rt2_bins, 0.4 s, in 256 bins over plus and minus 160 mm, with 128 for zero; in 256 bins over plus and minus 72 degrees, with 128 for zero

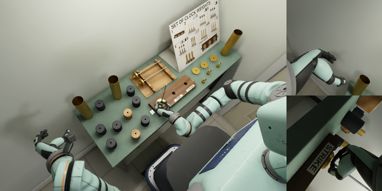R 406 -100 54, 76 -61 -22, 63 78 1, 0, tips 15 31 90, 16 44 92, 5 38 53. L 468 354 321, 63 -44 -64, -57 -82 0, 58, tips 13 -4 104, 20 -74 106, 6 -74 105. Base. Camera 186 235 866, 34 -31 -89, -65 -76 2

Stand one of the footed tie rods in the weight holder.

0 128 128 128 128 128 128 226 128 122 128 127 136 128 128 128 130 128 128 128 128 128 128 72 128 128 128 128 128 128 128 128 128 128 128 128
